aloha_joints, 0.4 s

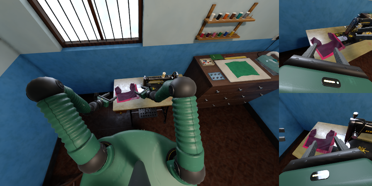R joints -12 49 2 115 142 40 10, 582 48 925, 59 58 -57, 70 -71 0, 70. L joints 37 43 3 134 123 53 1, 497 285 926, 77 -30 -57, -36 -93 0, 69. Torso joints 683. Base. Camera 101 7 1655, 52 4 -85, 8 -100 0
[0.654, 0.756, 0.047, 2.345, 2.142, 0.917, 0.018, 0.63, -0.215, 0.847, 0.041, 2.004, 2.477, 0.706, 0.181, 0.63, 0.683, 0.000, 0.000, 0.000]

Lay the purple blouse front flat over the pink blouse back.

[0.658, 0.747, 0.045, 2.354, 2.133, 0.916, 0.024, 0.63, -0.207, 0.841, 0.044, 2.008, 2.459, 0.705, 0.189, 0.63, 0.683, 0.000, 0.000, 0.000]
